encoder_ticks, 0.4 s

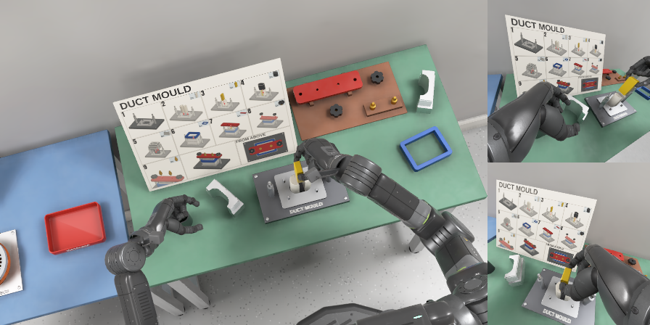R joints 29 19 -21 118 21 -90 59, 496 -110 170, 15 47 -87, 96 -28 1, 16, tips 15 25 124, 15 66 125, 7 45 63, -10 42 56, -22 42 51. L joints 39 36 -25 81 89 -68 9, 529 164 143, -26 -70 -67, -94 34 0, 27, tips 15 -17 125, 15 -76 126, 7 -43 74, -10 -40 66, -22 -39 60. Torso joints 365. Base. Camera 45 136 1641, 34 -9 -94, -49 -87 -10
2381,2261,1804,3392,2288,1023,2721,16,15,25,124,15,66,125,7,45,63,-10,42,56,-22,42,51,2488,2452,1766,2970,3058,1279,2149,27,15,-17,125,15,-76,126,7,-43,74,-10,-40,66,-22,-39,60,365,0,0,2048

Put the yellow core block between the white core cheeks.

2371,2262,1803,3389,2285,1035,2719,0,16,42,120,17,50,120,7,44,64,-10,42,56,-21,41,52,2488,2452,1766,2970,3058,1279,2148,27,15,-17,125,15,-76,126,7,-43,74,-10,-40,66,-21,-39,60,365,0,0,2048
